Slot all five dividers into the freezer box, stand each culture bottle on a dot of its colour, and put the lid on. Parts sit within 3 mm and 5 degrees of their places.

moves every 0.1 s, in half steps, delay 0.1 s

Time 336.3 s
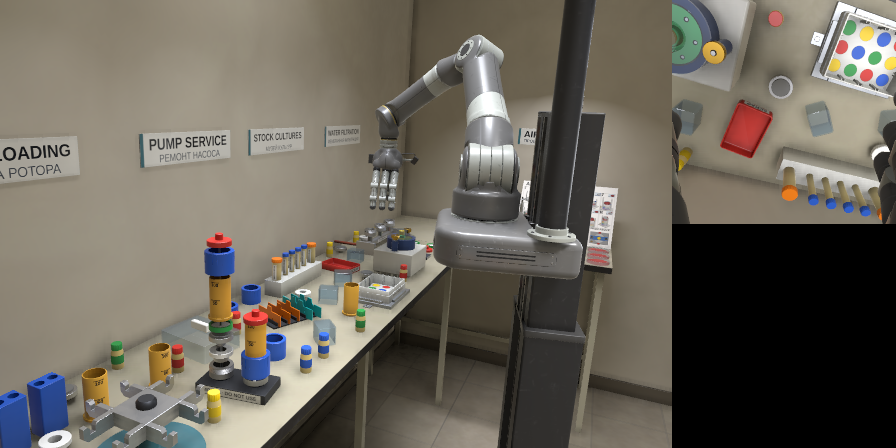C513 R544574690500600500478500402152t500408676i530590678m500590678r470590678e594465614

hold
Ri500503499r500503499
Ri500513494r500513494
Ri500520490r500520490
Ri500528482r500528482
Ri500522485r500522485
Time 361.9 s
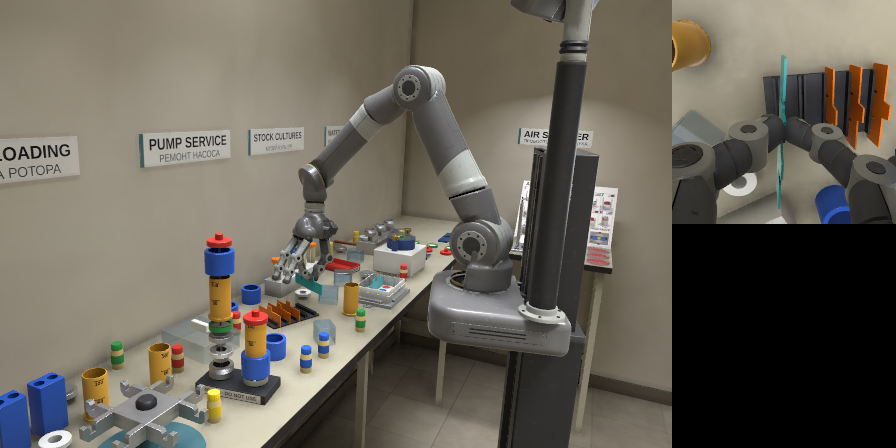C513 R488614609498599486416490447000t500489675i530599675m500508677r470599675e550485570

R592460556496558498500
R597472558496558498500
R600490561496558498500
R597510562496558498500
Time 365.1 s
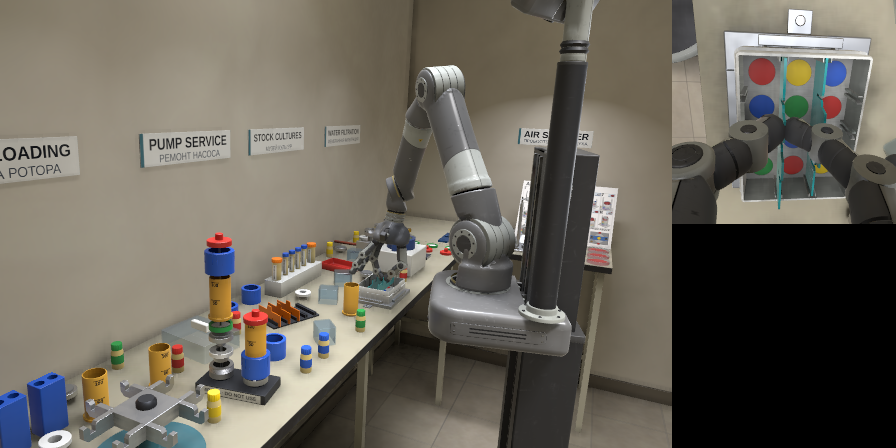C513 R542627643488599495411491545000t500489675i530597676m500508677r470597676e562485581

R500514500
R500512500
R500506500
hold
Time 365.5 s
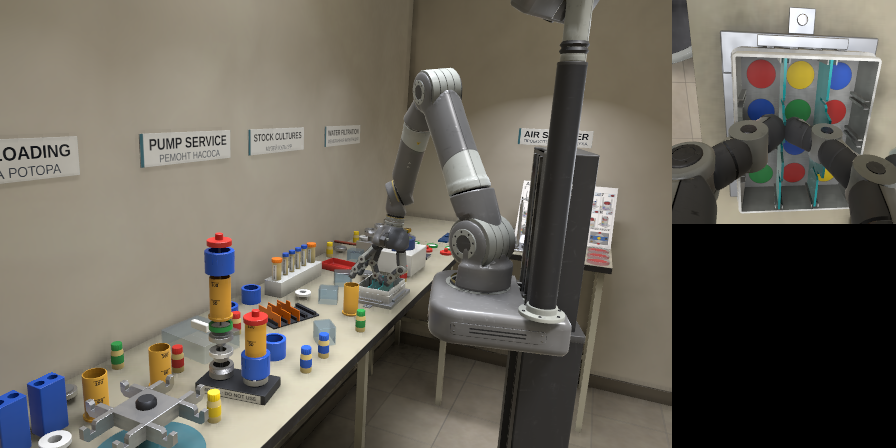C513 R541630643488599495411491545000t500489675i530597676m500508677r470597676e561487584

R500500500
hold
Rt500511495i500499500m500483492r500499500
Rt500504499m500494498
Rt500499500i500501500m500501500r500501500
Rt500498500i500501500m500502500r500501500
Rt500497500m500503500
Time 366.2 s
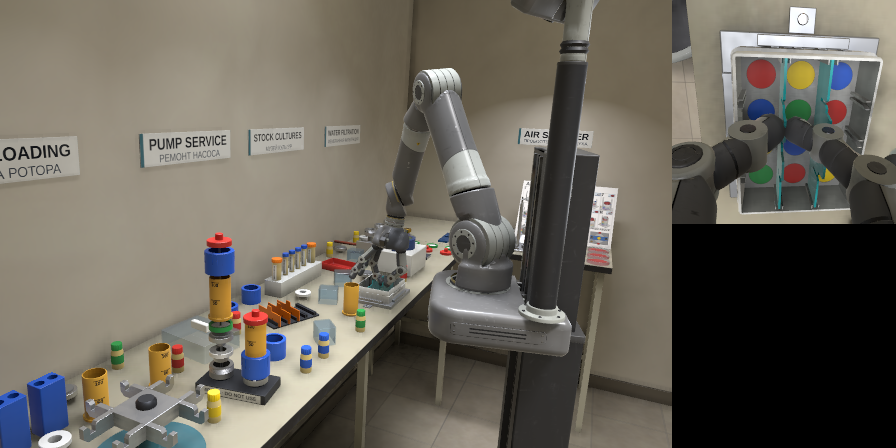C513 R542630643488599495411491545000t500488675i530598675m500510677r470598675e561487584

hold
Rt500498500
Rt500498500i500509495m500502500r500509495
R500496500t500498500i500515491m500502500r500515491
R500482500t500497501i500520487r500520487
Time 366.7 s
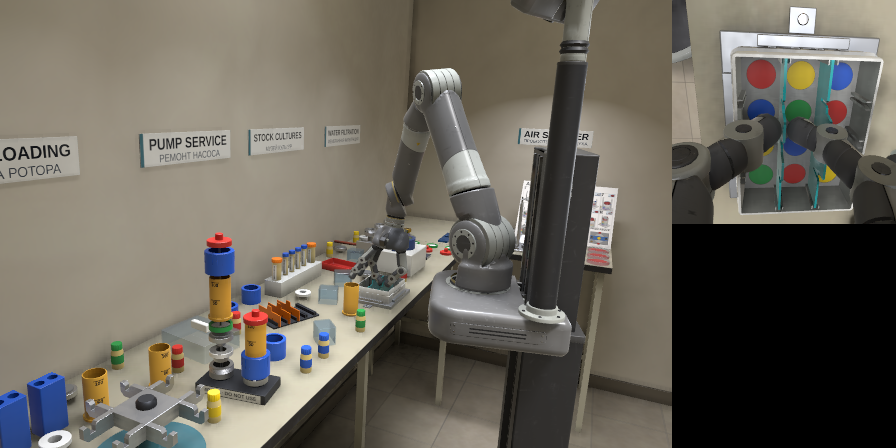C513 R542631643488599495411491545004t500485675i530599675m500513677r470599675e561487584

R496466498i500518487m500502501r500518487
R479460489500504500500i500512490r500512490
R458462476500510500500i500507494r500507494
R434462461498526499500i500504496r500504496
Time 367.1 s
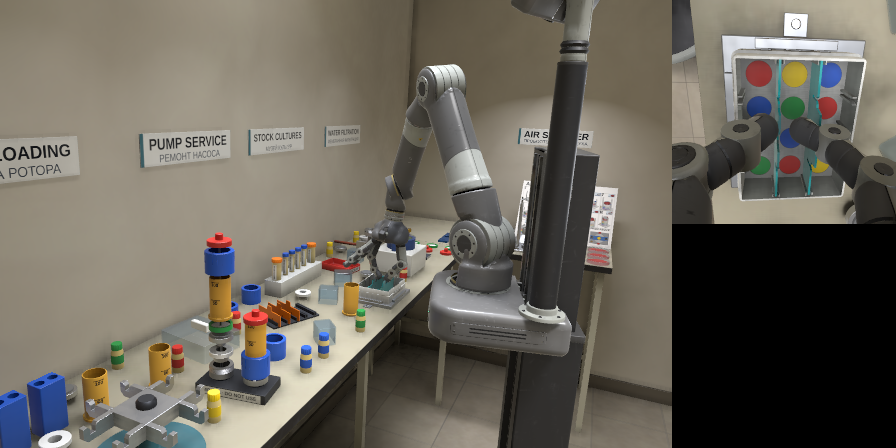C513 R540624642487599495412491546008t500483676i530620661m500515678r470620661e563484579

R416462452498542499500
R416468452500552500500
R423474455500556500500i500501499r500501499
R428476459500558500500
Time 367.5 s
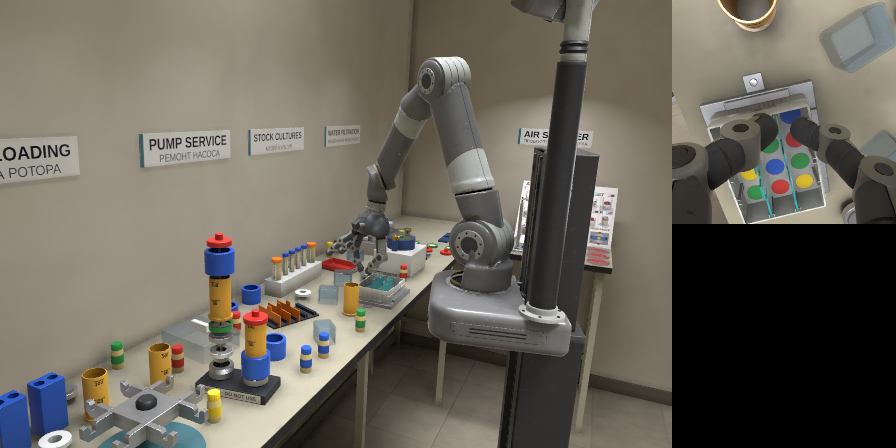C513 R523616633487599499429491569009t500483676i530624657m500515678r470624657e562481568

R426480460499558502500
R428482459499556502500
R428484459500556500500
R426488458500558500500
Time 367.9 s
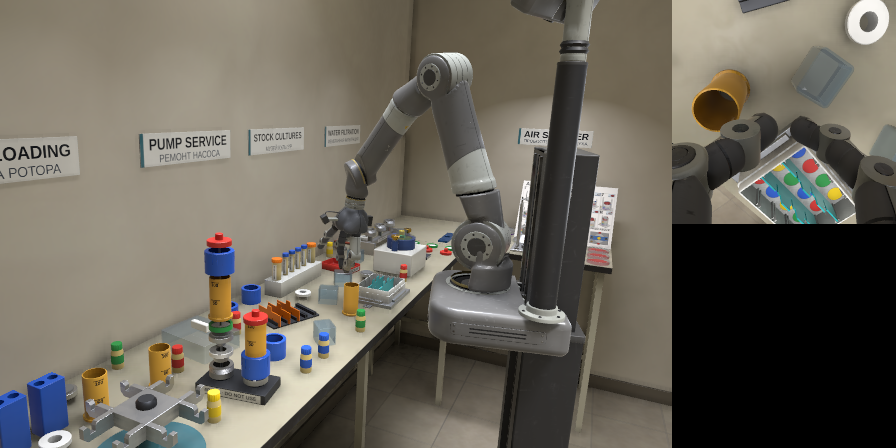C513 R507612623488599505465491593009t500483676i530624657m500515678r470624657e560479560

R425492456500558500500
R423496455500558500500
R421502452500562500500
R415508449502566501500
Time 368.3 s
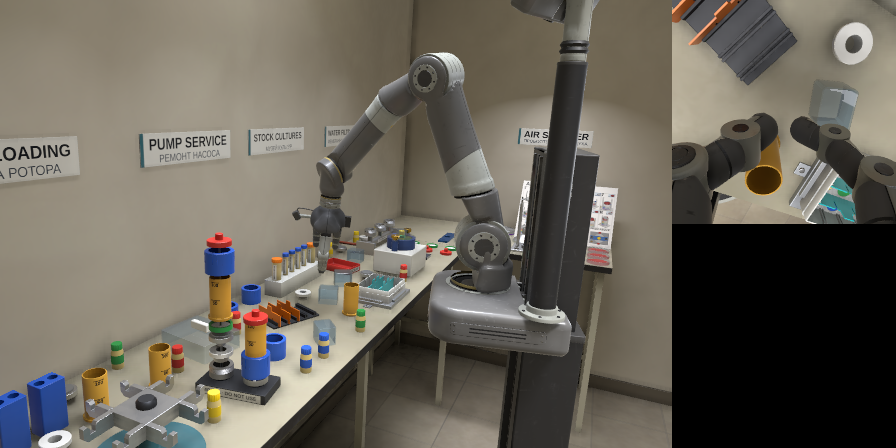C513 R491610614491599510509491599009t500483676i530624657m500515678r470624657e554481554

R410520445501570503500e424532453
R410532441499572502500
R414540440500560500500
R422542443502544501500
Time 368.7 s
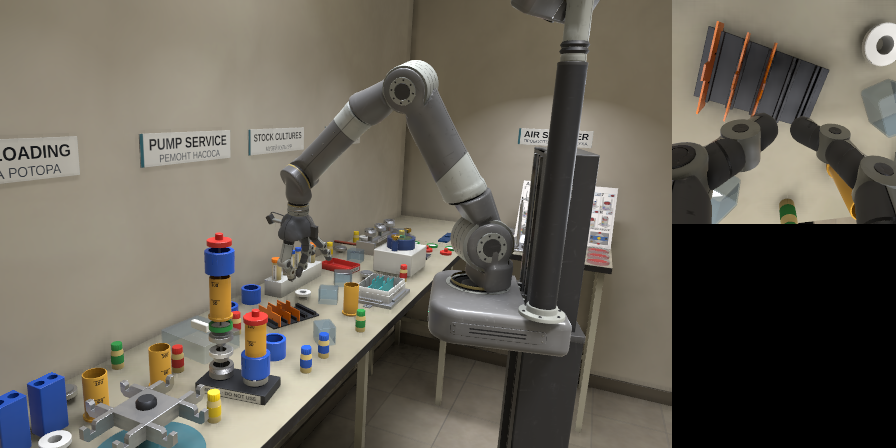C513 R471614601497599513559491580009t500483676i530624657m500515678r470624657e537488544

R441534454501526503500
R460524466499510502500
R479512483
hold
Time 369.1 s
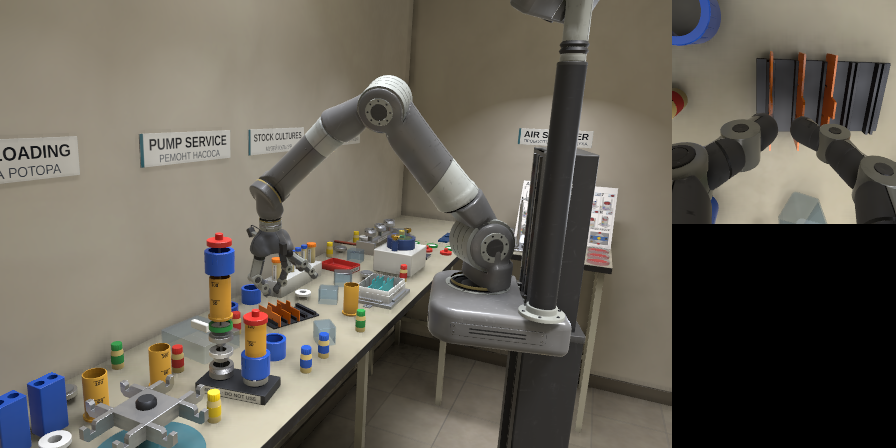C513 R458621591501599514575490565009t500483676i530624657m500515678r470624657e525497536

hold
hold
hold
hold
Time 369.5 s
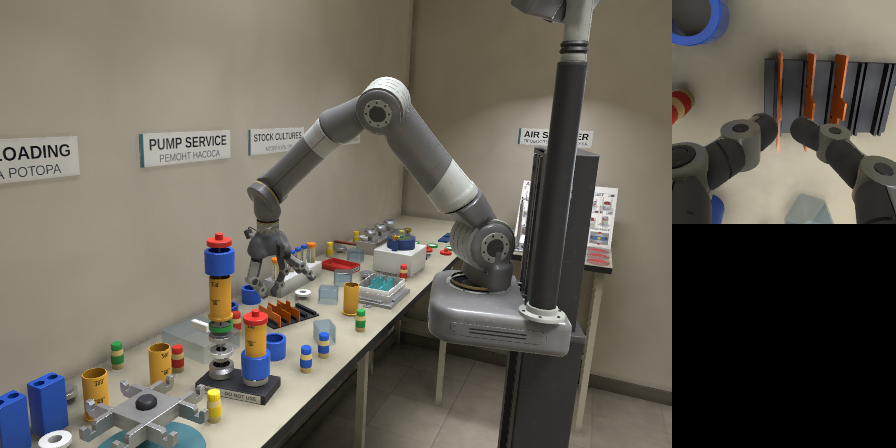C513 R457622590500599514575491565009t500483676i530624657m500515678r470624657e524497536

R502522501
R502546501
R500552500
R500540500
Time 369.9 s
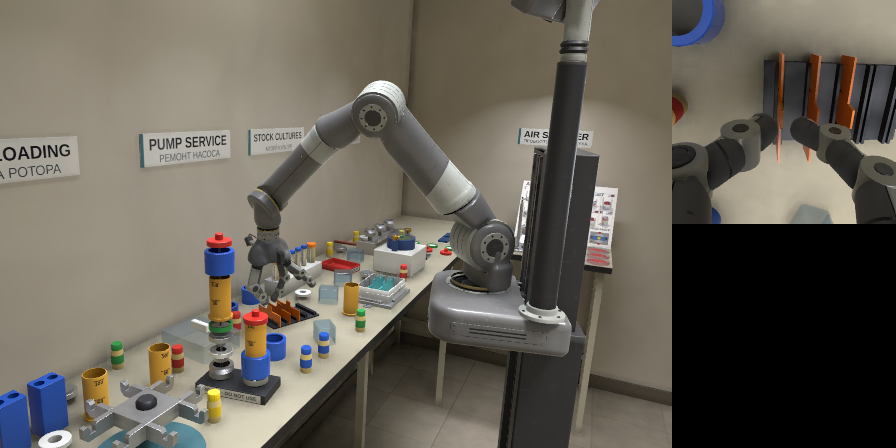C513 R457628590500599514575491565009t500483676i530624657m500515678r470624657e522499536

R502522501
hold
hold
R500500500
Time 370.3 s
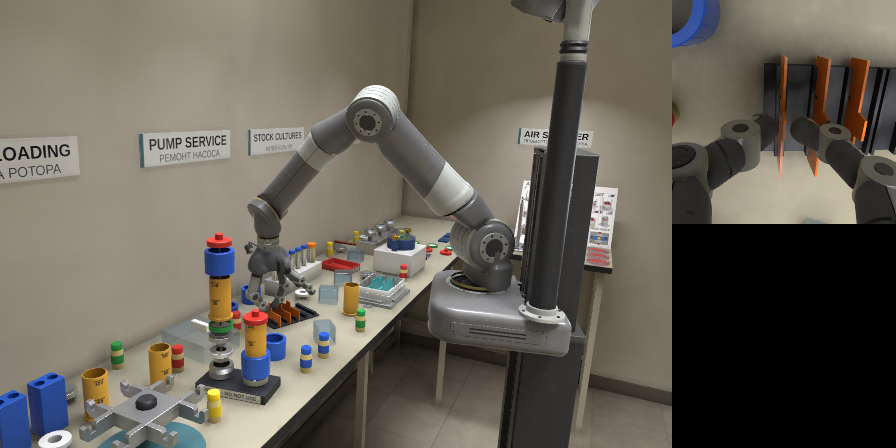C513 R457633590500599514575491565009t500483676i530624657m500515678r470624657e519501537

hold
Rt500504500m500495500
Rt500505500
Rm500494500
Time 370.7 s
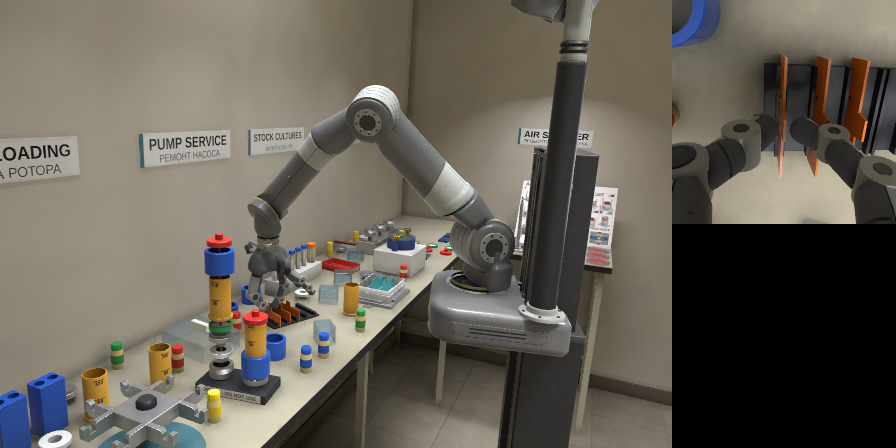C513 R457633590500599514575491565006t500484676i530624657m500513678r470624657e519501537

Rt500505500m500494500
Rt500501500m500498499
Rt500506497i500498502m500490495r500498502
Rt500512494i500495504m500481490r500495504
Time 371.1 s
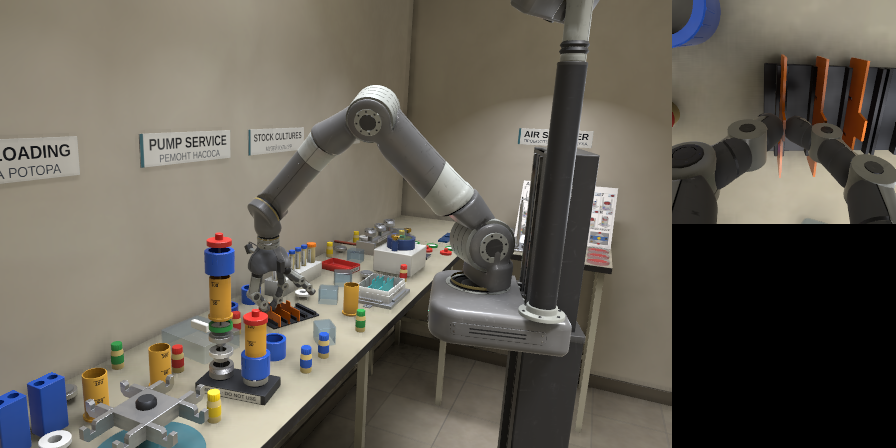C513 R457633590500599514575491565000t500487676i530624657m500510679r470624657e519501537

Rt500516492i500493506m500475487r500493506
R500496500i500492506m500476487r500492506
R500478500t500515493i500492506m500476487r500492506
R502456501i500492506r500492506
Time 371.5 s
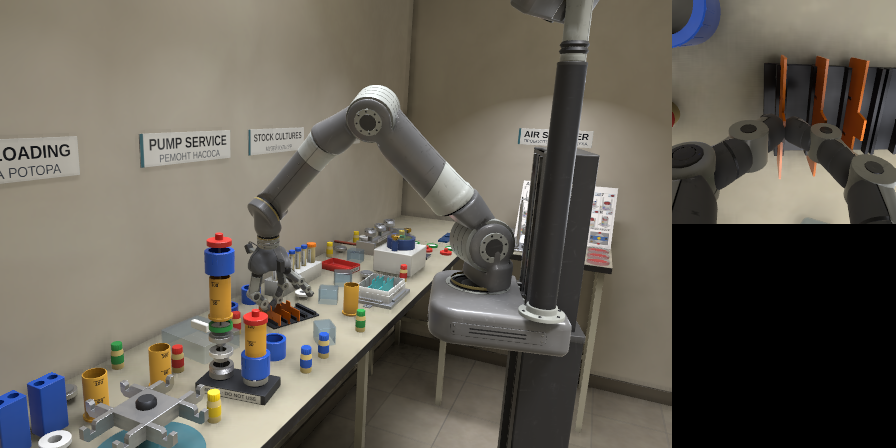C513 R457632590500599514575491565000t500489675i530617663m500508677r470617663e519501537

R507438505i500492505r500492505
R517428511i500492505r500492505
R541426530502496501500i500492505r500492505
R568430550502492501500i500492504r500492504
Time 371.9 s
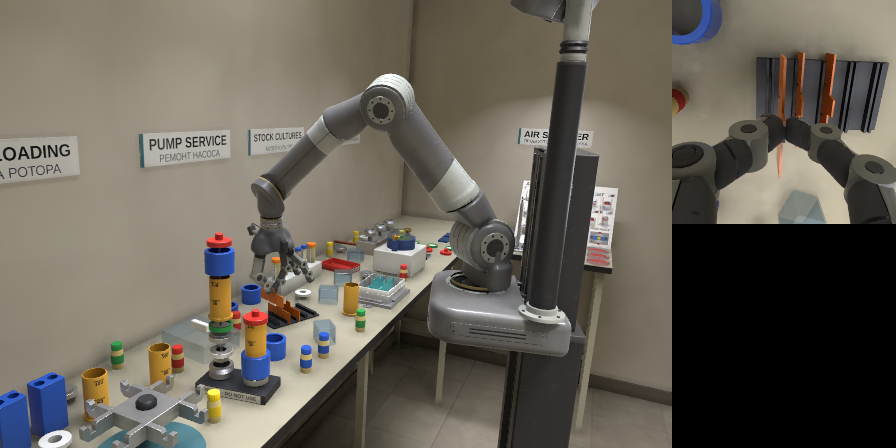C513 R460618592500599514575491566000t500489675i530607669m500508677r470607669e526495536

R586444564502490501500i500492504r500492504
R592462571502488501500i500493504r500493504
R595474572502486501500
R599480574502486501500i500495503r500495503
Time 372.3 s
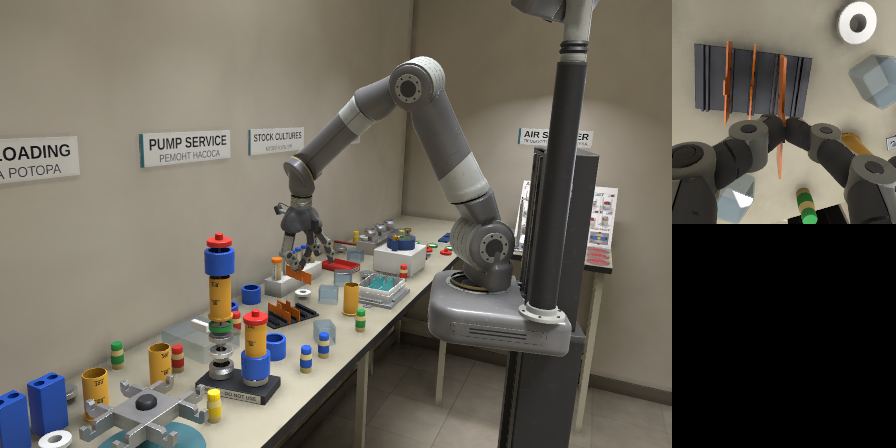C513 R479607607497599515569491572000t500489675i530599674m500508677r470599674e543485542

R599488574502486501500
R599496574502486501500
R599504574502486501500
R599508574504486502500
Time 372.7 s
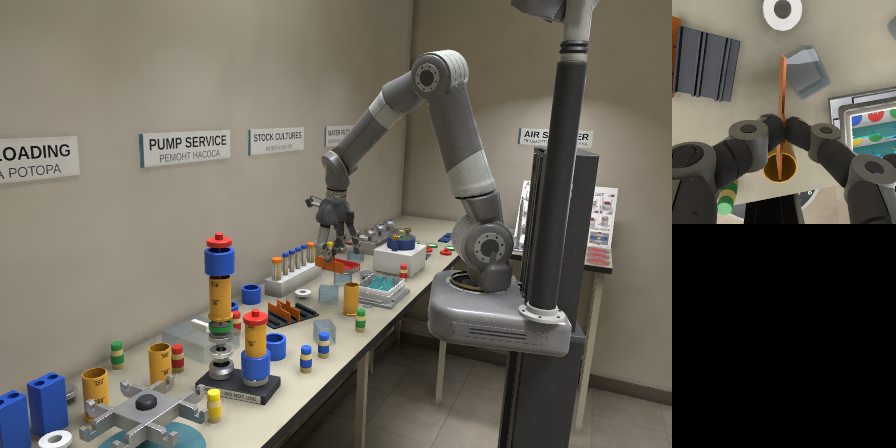C513 R501605624493599516560492579000t500489675i530595676m500508677r470595676e556480550

R597514573504486502500
R597516573502486501500
R599520574502488501500
R597522573503488503500
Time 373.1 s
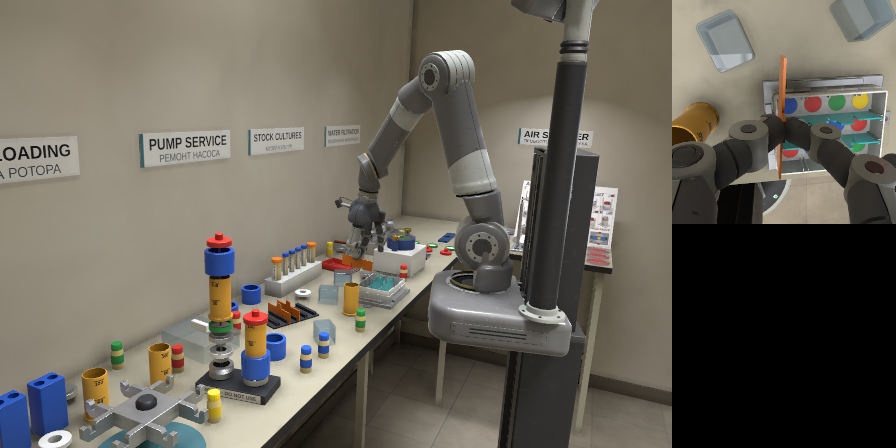C513 R523608640490598516551491585000t500489675i530595676m500508677r470595676e561479557

R591526566501490503500
R581532560502494501500
R556534543503496499500
R532530522
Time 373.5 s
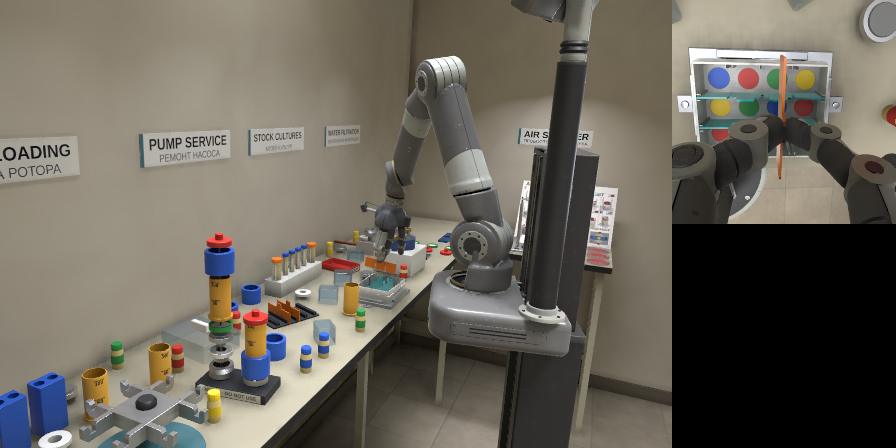C513 R541614655487598516546492588000t500489675i530595676m500508677r470595676e560481568

R512518507
hold
R500500500
hold
hold
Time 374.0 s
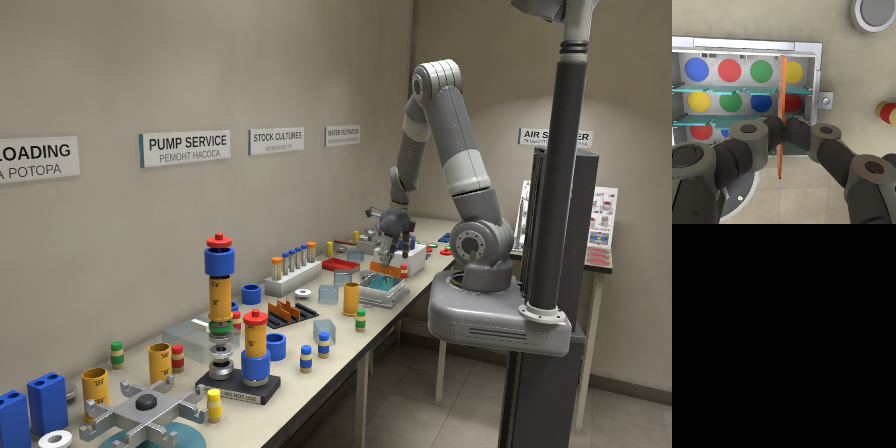C513 R544618657487598517546491588000t500489675i530595676m500508677r470595676e559483573

R498508499
R499514497503500499500
R500516500
R500514500
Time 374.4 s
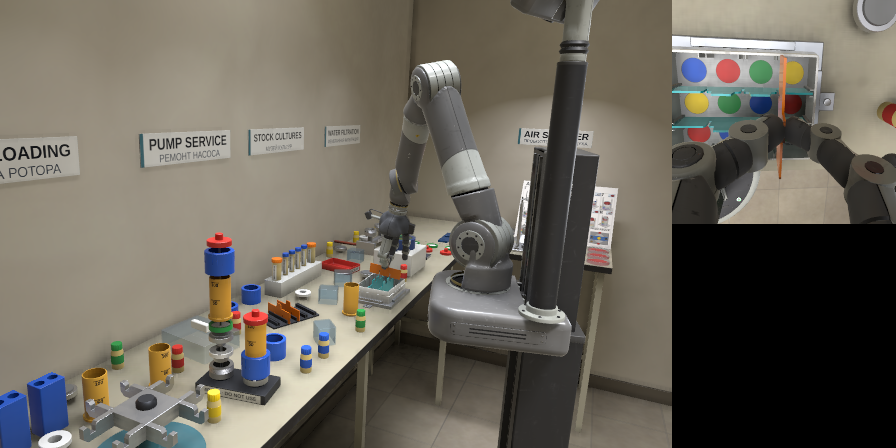C513 R544620657488598518546490588000t500489675i530595676m500508677r470595676e558483573

R502510501
R503506499
hold
R501502498
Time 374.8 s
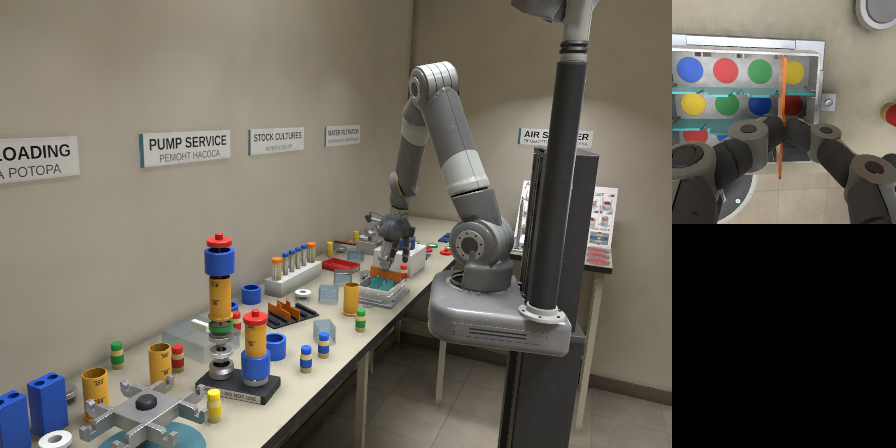C513 R544622657488598518546489588000t500489675i530595676m500508677r470595676e558484575

R500504500498500495500
R497506501495500491500
R495508502496500490500
R495508502496500490500
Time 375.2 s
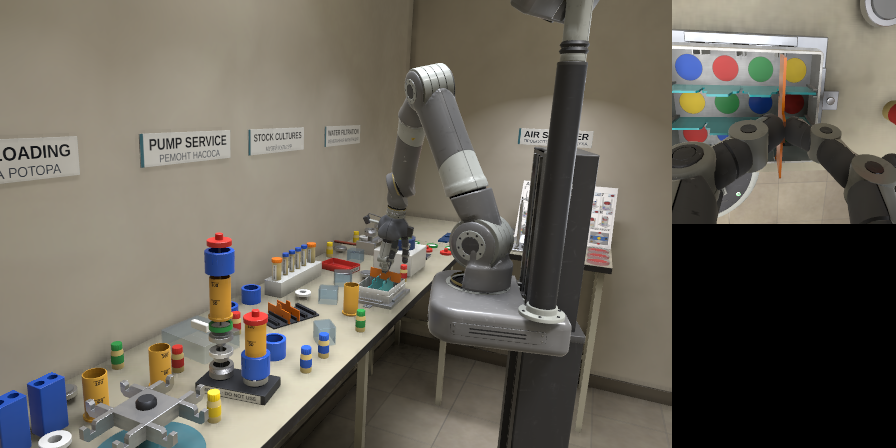C513 R544623657492598516545489589000t500489675i530595676m500508677r470595676e555485575

R497510503
R497514501
R500516500
R500516500
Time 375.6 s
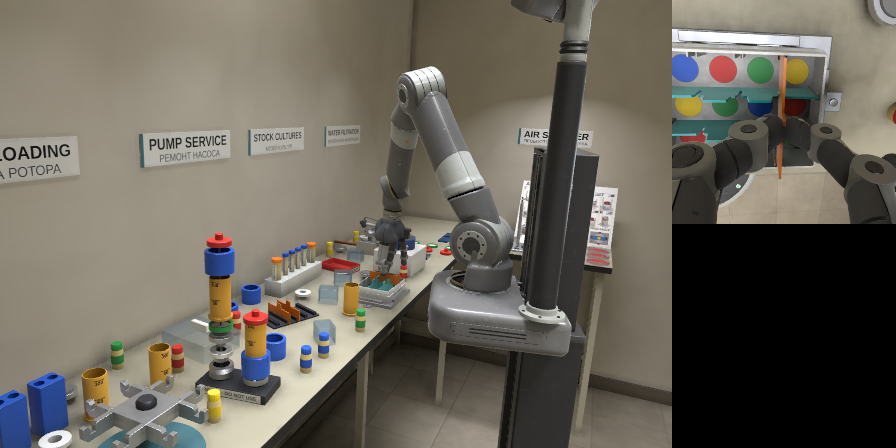C513 R543626657496599514545489589000t500489675i530595676m500508677r470595676e551487577

R500516500
R500516500
R500516500
R500512500
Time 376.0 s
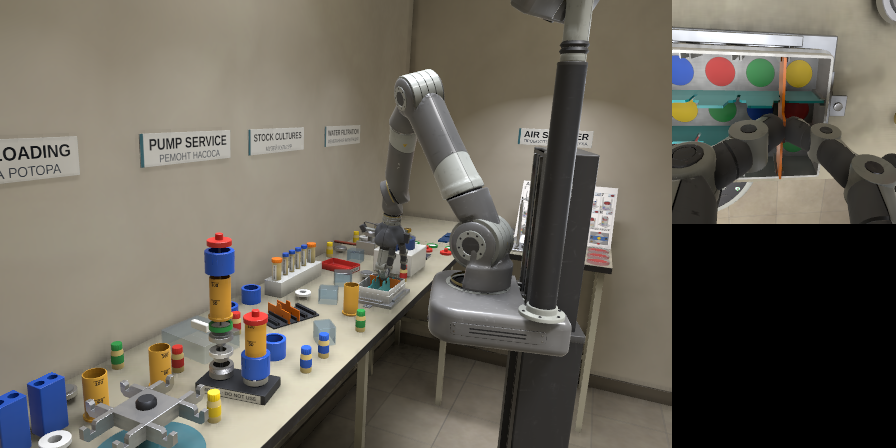C513 R543629657496599514545489589000t500489675i530595676m500508677r470595676e549489579

R500506500
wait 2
Rt500512495m500482492
Rt500504498m500494497
Rt500499500m500501500
Rt500498500m500502500
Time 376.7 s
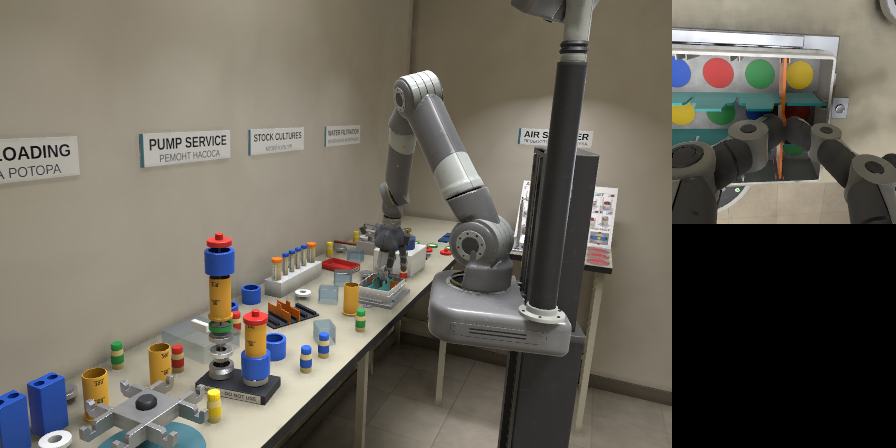C513 R543631657496599514545489589000t500489675i530595676m500509678r470595676e549490580

Rt500496500m500503500
Rt500496500m500503500
hold
Ri500511494m500503500r500511494
R500498500i500517491r500517491
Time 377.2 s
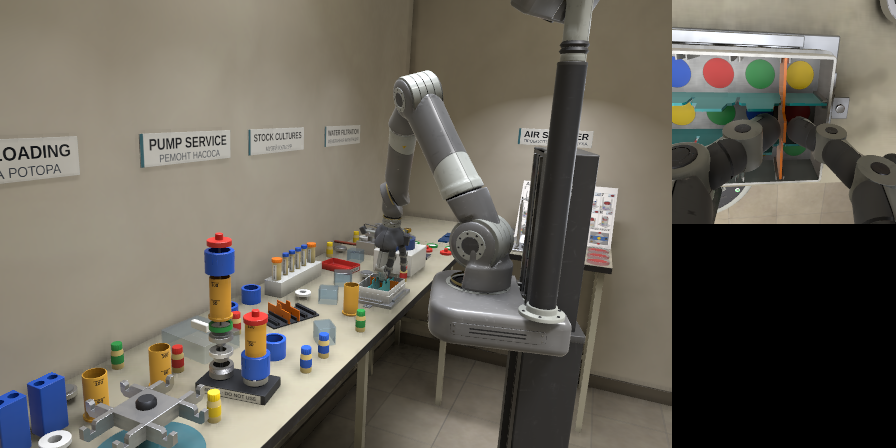C513 R543631657496599514545489589005t500484675i530595676m500513678r470595676e549490580

R500482500t500499500i500517490m500502500r500517490
R497464497i500516489r500516489
R480460485i500514489r500514489
R460464470500502500500
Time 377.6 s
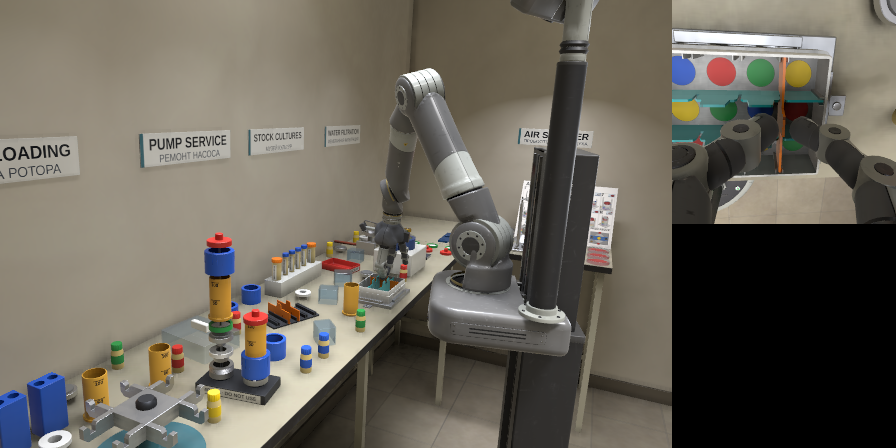C513 R543627657495599515545489589008t500483675i530612666m500515678r470612666e550488577

R435470453500506500500i500507495r500507495
R416474437498510499500i500504497r500504497
R407478431498512499500
R404480429500514500500
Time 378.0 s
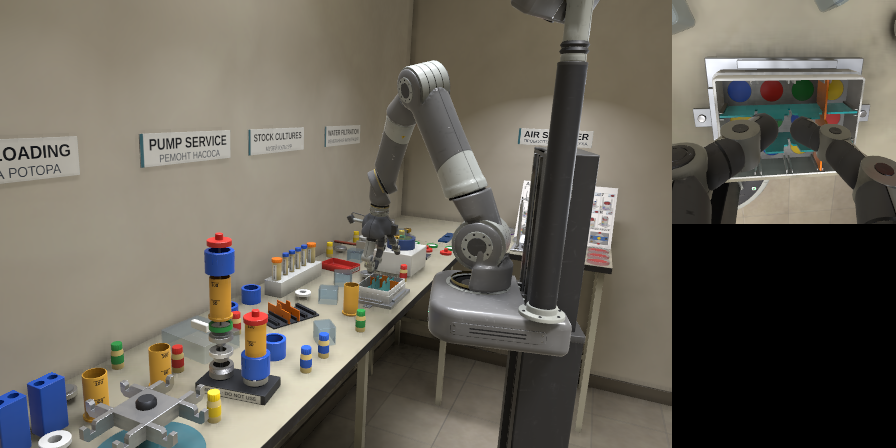C513 R530619647496599515549489587009t500483675i530625657m500515678r470625657e549484566

R404484429498516499500i500502498r500502498
R404486429497516501500
R404488429499516502500
R405488428499516502500
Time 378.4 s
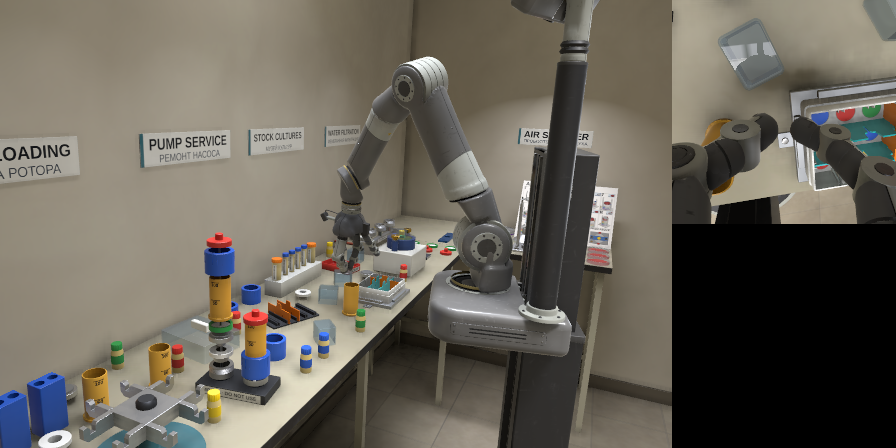C513 R509616631498599514559490580009t500483675i530622659m500515678r470623659e545484553

R405496428497516501500
R406506430498516499500
R406516430500516500500
R406524430499514502500
